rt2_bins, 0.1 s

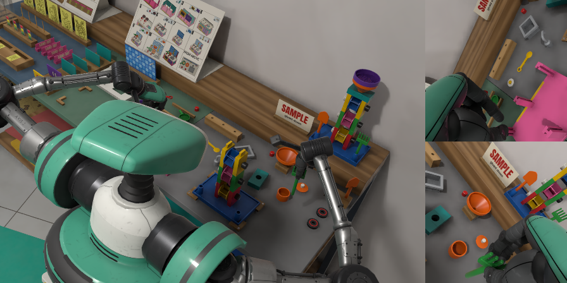R 555 -169 197, 0 0 -100, 93 36 0, 2, tips 15 36 124, 23 54 125, 6 53 125, -11 43 56, -22 42 51. L 439 317 198, 11 23 -97, -91 41 -1, 0, tips 15 -37 124, 16 -57 126, 6 -44 74, -10 -40 66, -21 -39 59. Base. Camera -321 -446 1079, 61 42 -67, 63 -77 10

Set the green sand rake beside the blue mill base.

0 113 136 129 127 128 119 255 128 128 128 128 128 128 128 128 128 128 128 128 128 128 128 128 128 128 128 128 128 255 128 128 128 128 128 128 128 128 128 128 128 128 128 128 128 128 128 128
